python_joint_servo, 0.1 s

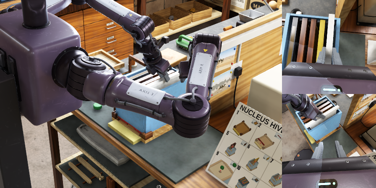R joints 73 68 -62 109 -65 11 -107, 531 -189 370, 32 56 -76, 87 -50 0, 35. L joints 104 9 -116 86 -60 -15 -13, 605 9 259, 51 1 -86, 2 -100 0, 18. Torso joints 933. Base. Camera -483 -1093 1148, 56 64 -53, 76 -65 2
right.servo_j([1.268, 1.180, -1.075, 1.903, -1.141, 0.192, -1.870])
right.gripper.move(0.035)
left.servo_j([1.808, 0.162, -2.028, 1.495, -1.054, -0.266, -0.222])
left.gripper.move(0.018)
torso.move(0.933)
base.move(0.000, 0.000, 0.000)

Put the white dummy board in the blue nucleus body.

right.servo_j([1.267, 1.181, -1.074, 1.904, -1.141, 0.192, -1.870])
left.servo_j([1.796, 0.159, -2.033, 1.491, -1.046, -0.276, -0.222])
left.gripper.move(0.000)
